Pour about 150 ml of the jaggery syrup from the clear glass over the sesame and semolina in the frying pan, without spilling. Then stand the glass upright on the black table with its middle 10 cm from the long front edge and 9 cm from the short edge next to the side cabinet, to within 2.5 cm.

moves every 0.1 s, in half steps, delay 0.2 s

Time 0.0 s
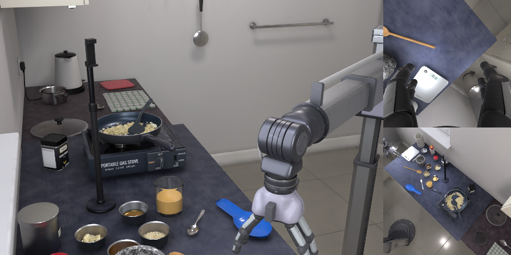C521 R542641439500600500586500449126t518426647i518574647m482574647r482426647e558580459

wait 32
R499500510498502501500
R496500525498504504500
R493500548495510507500
R489498570493514511500
R486498589492518514500
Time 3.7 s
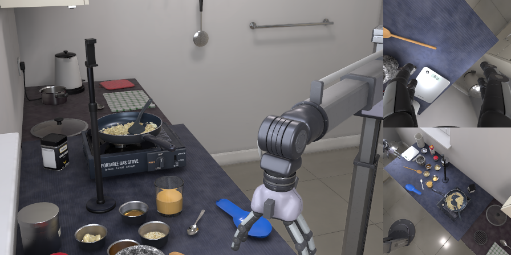C521 R541641444497600498584501446126t518426647i518574647m482574647r482426647e559580465

R483496599491520517500
R480494603489520518500
R482494602489520518500
R483492604489522518500
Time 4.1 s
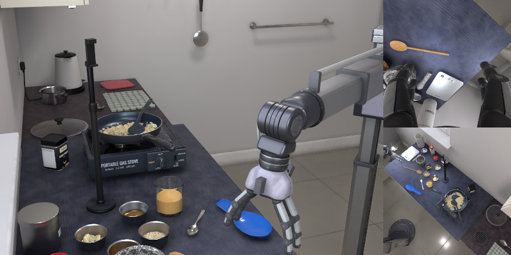C521 R538641464486599492576506435126t518426647i518574647m482574647r482426647e563580487

R485490603489520518500
R481488605489520518500
R482488602491520517500
R482488602491522517500
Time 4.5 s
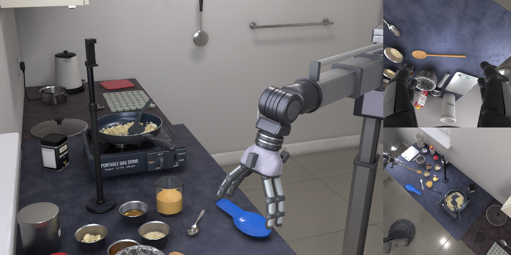C521 R533638486472595487564509424126t518426647i518574647m482574647r482426647e569580511

R483486604489522518500
R483484604489522518500
R483482604491520517500
R482480602491520517500
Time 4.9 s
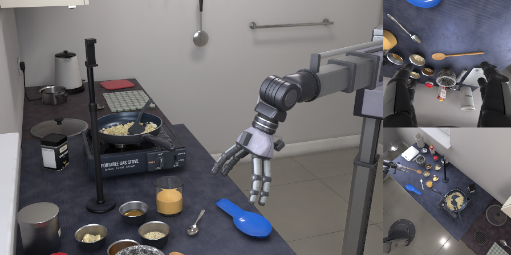C521 R529635507459590486550509414126t518426647i518574647m482574647r482426647e574580532

R483480604489522518500
R483480604489522518500
R484480601489520518500
R481478605489522518500
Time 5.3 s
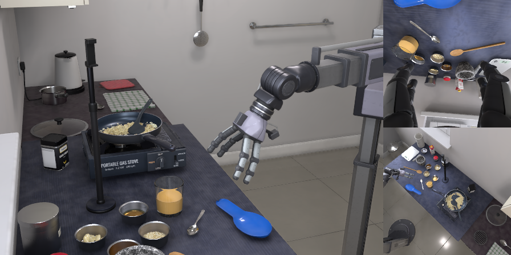C521 R524630532445582486534507406126t518426647i518574647m482574647r482426647e579580551

R483476599491522517500
R482476595491520517500
R485478587492518514500
R488484569493514513500
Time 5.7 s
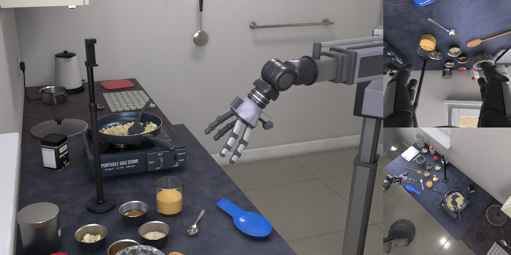C521 R521626550435575489521503402126t518426647i518574647m482574647r482426647e583580568

R490486556496512509500
R492490539497508506500
R495492524498506504500
hold
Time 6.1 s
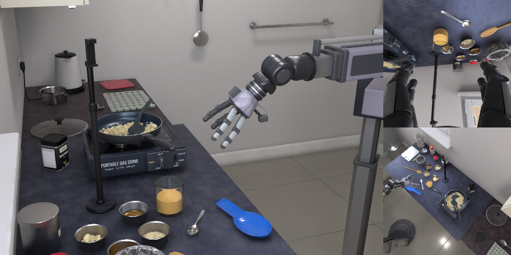C521 R518623562430570491512500401126t518426647i518574647m482574647r482426647e585580577

hold
R500500500
hold
hold
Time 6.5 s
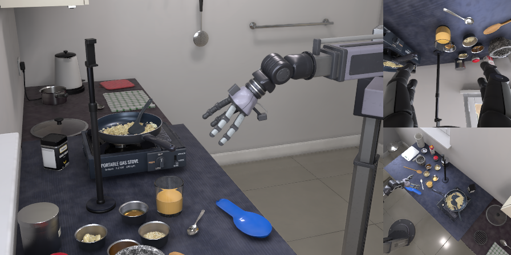C521 R518623564429570492511500401126t518426647i518574647m482574647r482426647e585580578

hold
hold
hold
hold
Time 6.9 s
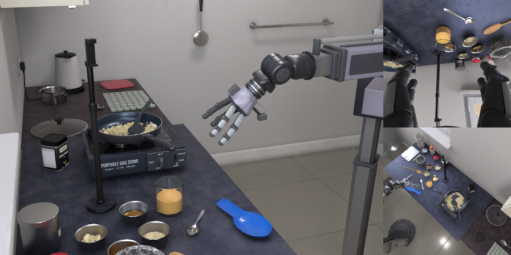C521 R518623564429570492511500401126t518426647i518574647m482574647r482426647e585580578

R500504500
R500512500e501514502
R500524500e501526502
R500534500e503536501
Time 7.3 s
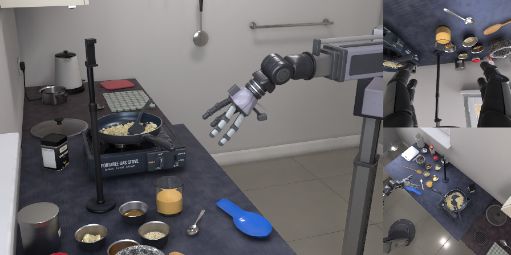C521 R518624564429570492511500401126t518426647i518574647m482574647r482426647e585581578

R500544500e500540500
R500550500e497544499
R500560500e495546498
R500556500e496544500
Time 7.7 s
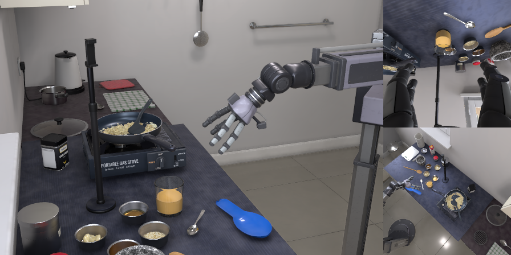C521 R518632564429570492511500401126t518426647i518574647m482574647r482426647e585589578

R500552500e498546501
R500552500e500546500
R500552500500500504500e500546500
R500552500e500546500
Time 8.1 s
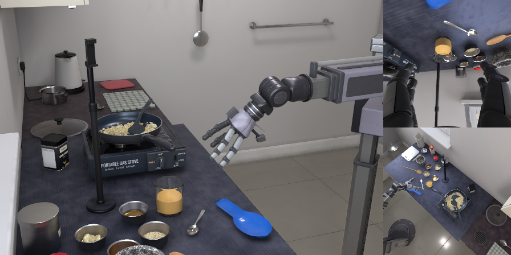C521 R518643564430571492511500401126t518426647i518574647m482574647r482426647e584599578

R500552500e500546500
R500554500e498544501
R500554500e498546501
R500552500e500544500
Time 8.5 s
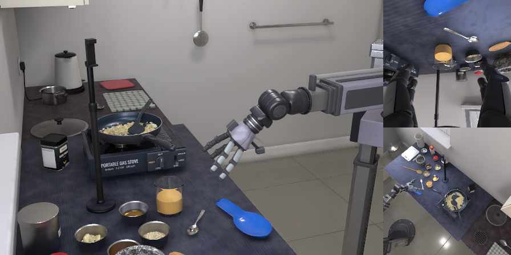C521 R518653564430571492511500401126t518426647i518574647m482574647r482426647e584609578

R500550500e500544500
R500552500e498546501
R500554500e498544501
R500554500e498546501
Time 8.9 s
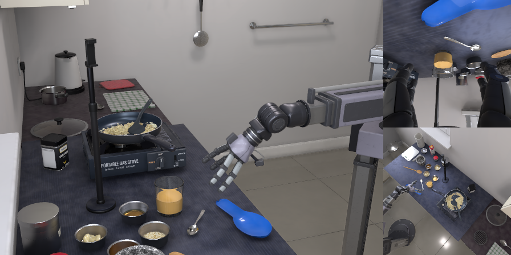C521 R518663564430571492511500401126t518426647i518574647m482574647r482426647e584619578

R500552500e500546500
R500552500e500546500
R500550500e500546500
R500548500e500546500
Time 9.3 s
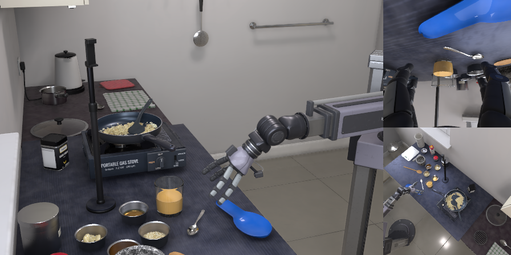C521 R518673564430571492511500401126t518426647i518574647m482574647r482426647e584629578

R500542500e505546502
R500532500e505536502
R500520500e503522501
hold
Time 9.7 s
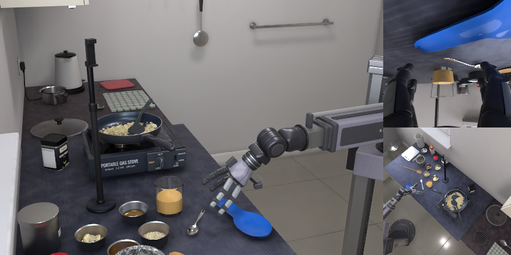C521 R518681564429570492511500401126t518426647i518574647m482574647r482426647e585638578

hold
hold
hold
hold
hold
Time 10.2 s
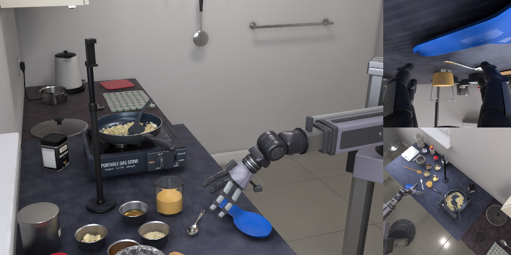C521 R518682564429570492511500401126t518426647i518574647m482574647r482426647e585639578

hold
hold
hold
hold
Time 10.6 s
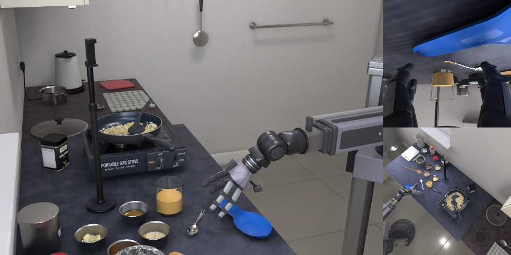C521 R518682564429570492511500401126t518426647i518574647m482574647r482426647e585639578

hold
hold
hold
hold
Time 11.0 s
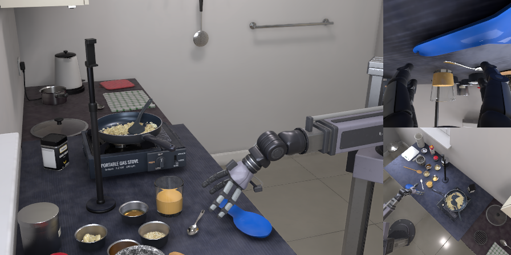C521 R518682564429570492511500401126t518426647i518574647m482574647r482426647e585639578

hold
hold
R488500500t500504500i500496500m500496500r500504500
R473498501499500503500t500509500i500491500m500491500r500509500
R450494501t500508501i500496501m500496501r500504501
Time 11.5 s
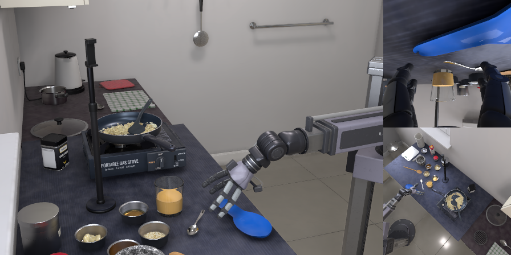C521 R517682564429570492511500401126t518427647i518573647m482573647r482427647e584639578

R429492501498500505500t500511503i500483504m500483504r500517504
R418492501498500505500t500500499i500498499m500498499r500502499
R416492502501500506500t500500499
R422492500501500506500t500498498i500503497m500503497r500497497
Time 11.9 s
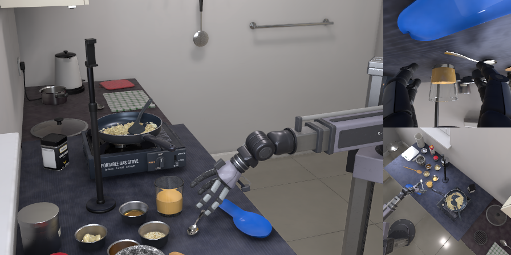C521 R504681564427567492511500401106t518438649i518560649m482560649r482440649e573639578

R431492500498500505500t500502499i500502499m500502499r500498499
R444494502498500505500t500511502i500483502m500483502r500517502
R454494503t500502500i500499500m500499500r500501500
R470496501t500499500
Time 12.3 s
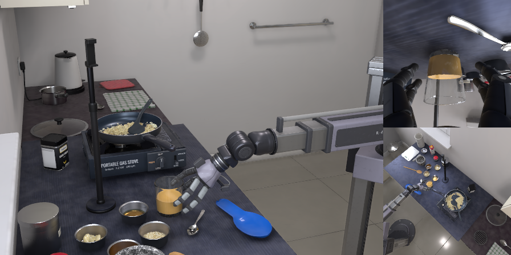C521 R489679564424565491511500401106t518439647i518561647m482561647r482439647e559639577

R483496498
R493498499
hold
hold
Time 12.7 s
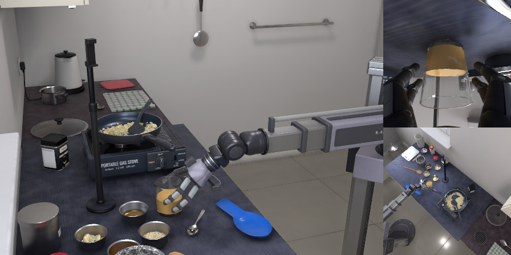C521 R484679564424564492511500401108t518438647i518562647m482562647r482438647e555639577

R500500500500500500500
Rt500503500i500498500m500498500r500502500
Rt500505500i500495500m500495500r500505500
hold
Rt500503500i500495500m500495500r500505500
Rt500502500i500495500m500495500r500505500
Ri500495500m500495500r500505500
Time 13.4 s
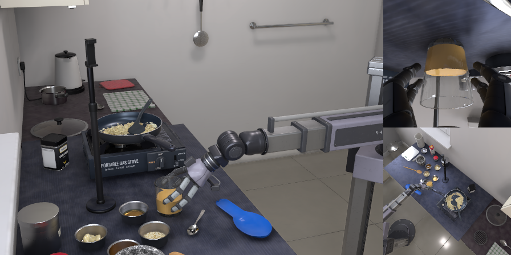C521 R484678564423564491511500401098t518443647i518557647m482557647r482443647e555639577

Rt500502500i500495500m500495500r500505500
Rt500503500i500495500m500495500r500505500
Rt500504500i500495500m500495500r500505500
Rt500504500i500495500m500495500r500505500
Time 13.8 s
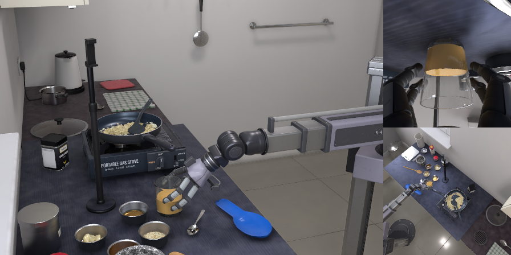C521 R484678564424564491511500401089t518445647i518551647m482551647r482449647e555639577

Rt500504500i500495500m500495500r500505500
Rt500504500i500495500m500495500r500501500
Rt500504500i500495500m500495500r500499500
Rt500504500i500499500m500495500
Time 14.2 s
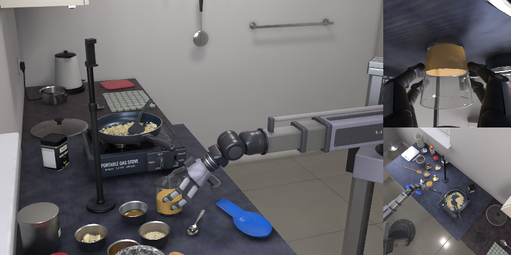C521 R484679564424564491511500401080t518450647i518546647m482546647r482451647e555639577

Ri500494500m500494500r500508500
Rt500515499i500478497m500479497r500525498
Rt500526497i500463492m500464492r500538493
Rt500529495i500458489m500459489r500542491
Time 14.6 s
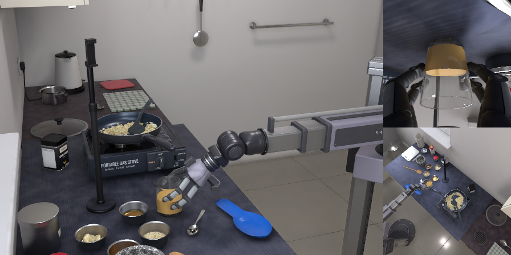C521 R484679564424564492511500401076t518452647i518544646m482543646r482453647e555639577

Rr500540491
hold
hold
R502496499
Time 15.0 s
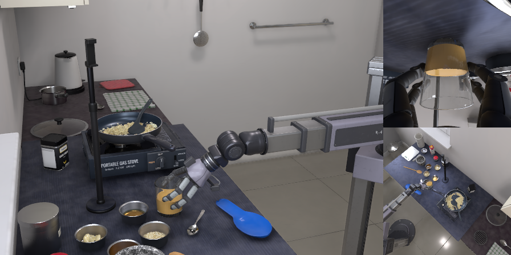C521 R484679564424564492511500401074t519453646i518544646m482543646r482454647e555639577

R500488500e503490501
R500476500e503478501
R500462500e503466501
R503452501e504458500
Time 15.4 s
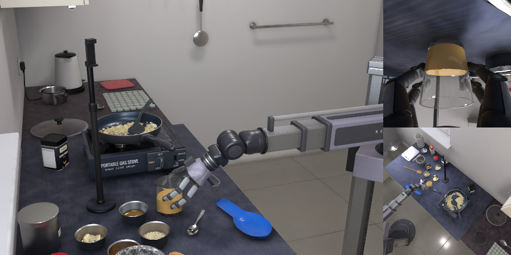C521 R484676564424564492511500401074t519453646i518544646m482543646r482454647e555637577

R503442501e507454501
R503438501e510454501
R502440499e507454501
R500442500e504454500
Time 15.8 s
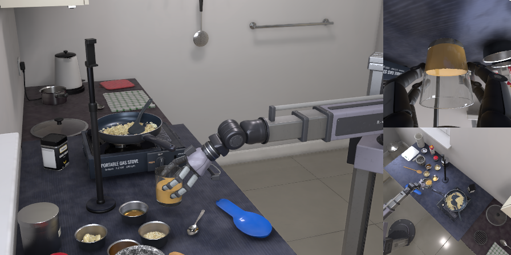C521 R484666564422563491511500401074t519453646i518544646m482543646r482454647e556627577

R500444500e502454499
R503444501e503454501
R503444501e503454501
R502446499e502454499
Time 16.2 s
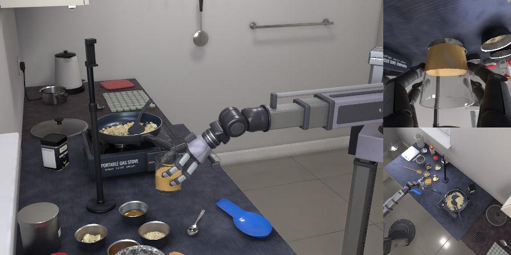C521 R484654564422562491511500401074t519453646i518544646m482543646r482454647e556618577

R500446500e502456499
R500444500e503454501
R503444501e503454501
R503446501e503454501
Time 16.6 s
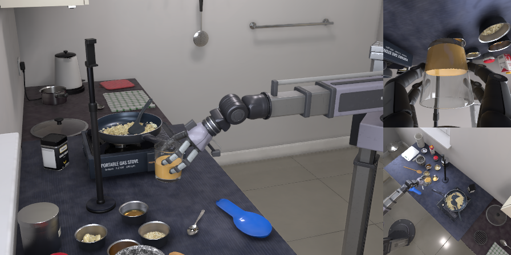C521 R484644564422562491511500401074t519453646i518544646m482543646r482454647e556608577

R503446501e502454499
R500446500e500454500
R502452499e500454500
R503462501e497458499
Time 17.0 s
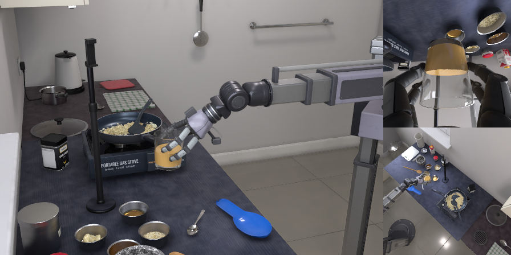C521 R484635564422562491511500401074t519453646i518544646m482543646r482454647e556597577

R503474501e496472500
R501488502e497490499
Re500502500
hold
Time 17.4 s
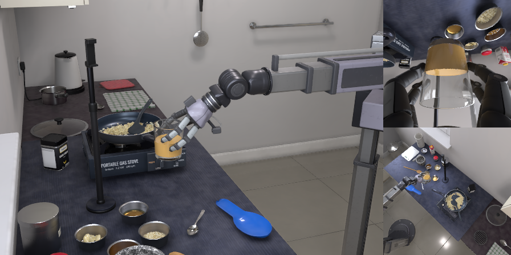C521 R484630564424564491511500401074t519453646i518544646m482543646r482454647e555591577

hold
R497498506
R491498517
R479498532
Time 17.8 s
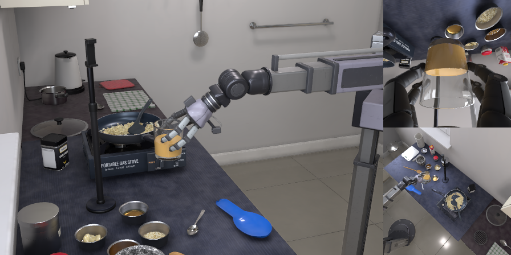C521 R484630565423564491511500401074t519453646i518544646m482543646r482454647e555591578

R470498549
R456498569
R450498581500502500500
R445498589
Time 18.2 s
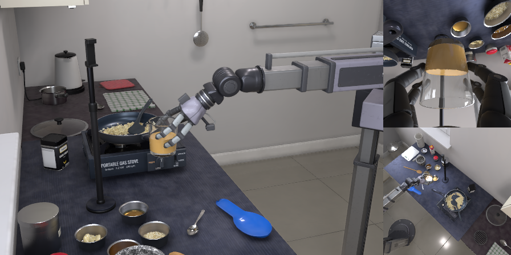C521 R478630574423564491511500401074t519453646i518544646m482543646r482454647e549591586

R443498590497504499500
R443498590493506499500
R444498587488510500500
R445498586486514499500
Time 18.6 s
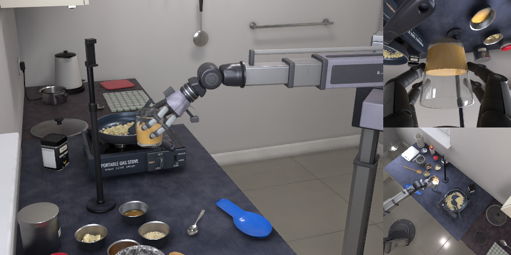C521 R464630595423564492508496400074t519453646i518544646m482543646r482454647e537591601

R445500586483518498500
R445500586480520497500
R445498589477520499500
R445498586474522499500
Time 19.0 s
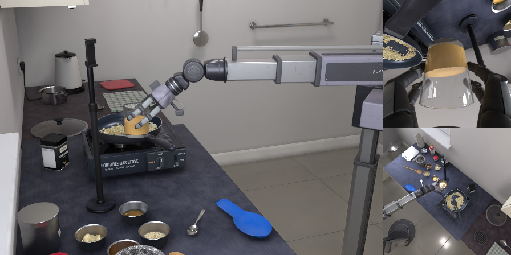C521 R451631613423564493495483402074t519453646i518544646m482543646r482454647e525591616

R447498585471524498500
R449498580471524498500
R455498574474524499500
R460500564473524497500t499528496i501459490m501461490r501539491
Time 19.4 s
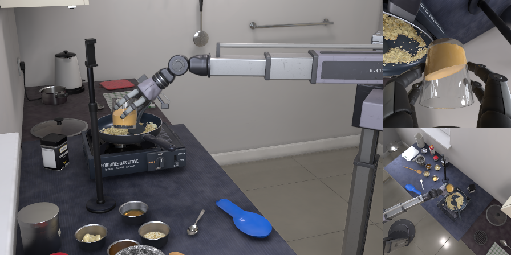C521 R441630629423564492481466408074t519453646i518544646m482542646r482454646e514591632

R465500559473524497500i501459490m501461490r501539491
R470502549473522497500i501460490m501461490r501539491
R474506543474524494500i501460490m501461490r501539491
R479510532473524490500i501460490m501461490r501539491
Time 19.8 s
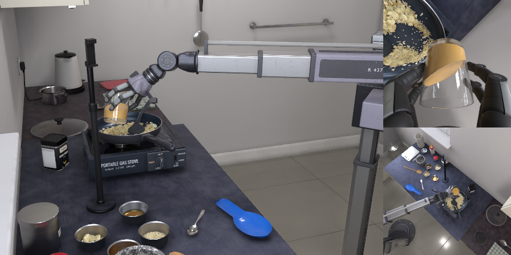C521 R433631641424564493465450421074t519453646i518543646m482542646r482454646e505591643

R484512525473524490500i501460490m501461490r501539491
R491512517473524490500i501460490m501461490r501539491
R497512506475524489500i501460490m501461490r501539491
R500512500475524489500i501460490m501461490r501539491
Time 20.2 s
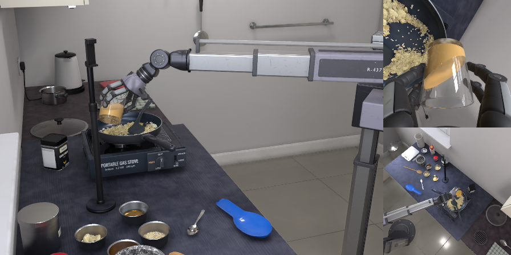C521 R429633647428569493448439440074t519453646i518543646m482542646r482454646e499591647

R500512500478524489500i501460490m501461490r501539491
R501508502482520492500i501460490m501461490r501539491
R500506500485514494500i501460490m501461490r501539491
R500504500488512495500i501460490m501461490r501539491
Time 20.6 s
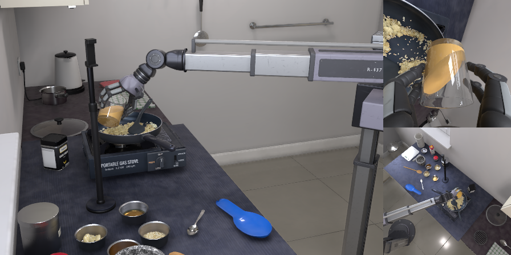C521 R429636647432573494434436461074t519453646i518543646m482542646r482454646e496591647

R498502501489512497500i501460490m501461490r501539491
R498502501489512497500i501460490m501461490r501539491
R499502503489512497500i501460490m501461490r501539491
R499502503489512497500i501460490m501461490r501539491
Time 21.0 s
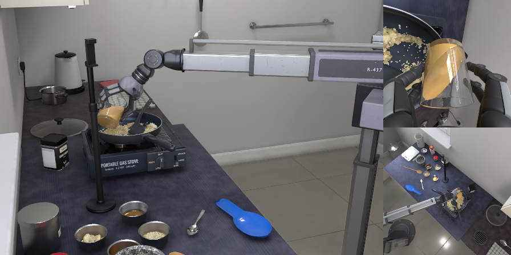C521 R428637647434575494430435471074t519453646i518543646m482542646r482454646e494591647

R499500503489512497500i501460490m501461490r501539491
R498500501488512500500i501460490m501461490r501539491
R497498502488512500500i501460490m501461490r501539491
R498498504490512499500i501460490m501461490r501539491
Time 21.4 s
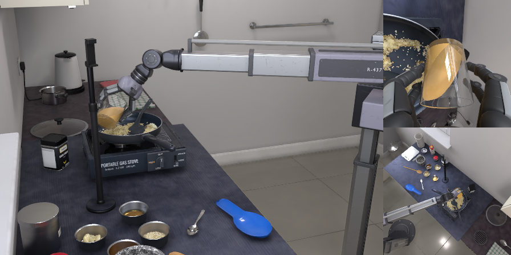C521 R428638648435575494426435483074t519453646i518543646m482542646r482454646e493591648

R498498504490512499500i501460490m501461490r501539491
R499498503488512500500i501460490m501461490r501539491
R499498503488512500500i501460490m501461490r501539491
R499498503488512500500i501460490m501461490r501539491
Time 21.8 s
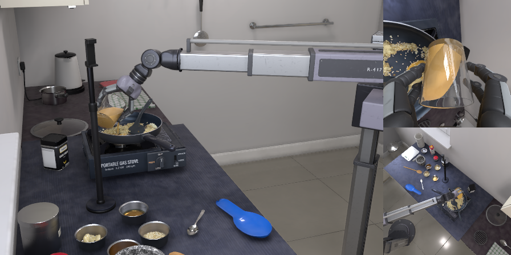C521 R427638648435576494425435494074t519453646i518543646m482542646r482454646e492591648

R499498503488512500500i501460490m501461490r501539491
R499498503488512500500i501460490m501461490r501539491
R498498504488512500500i501460490m501461490r501539491
R498500504488512500500t500531495i500457488m500458488r500543489
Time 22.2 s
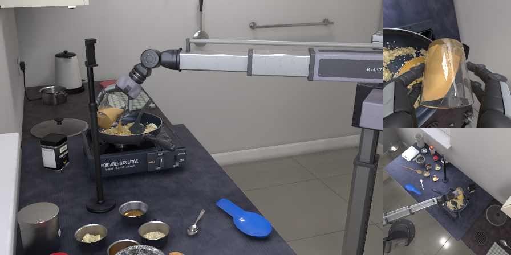C521 R426638649435576494424435506074t519453646i518543646m482542646r482454646e491591649

R498500504488512500500
R499498503488514500500
R499496503488514500500
R499498503487514498500
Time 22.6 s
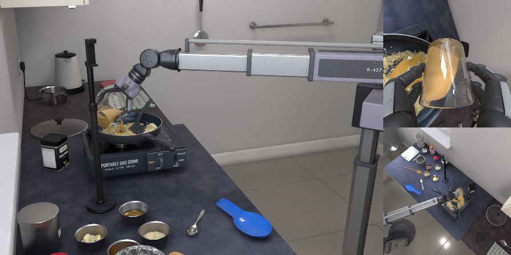C521 R425638650435575494425436519074t519453646i518543646m482542646r482454646e491591650

R498498505487514498500
R498498505487514498500
R498498505487514501500
R500498504487514501500
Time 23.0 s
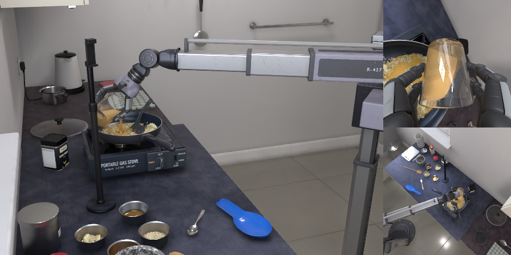C521 R425638651435576494427440533074t519453646i518543646m482542646r482454646e490591650

R500498504486514499500
R498496505486516499500
R498496505486516499500
R498498505488514500500
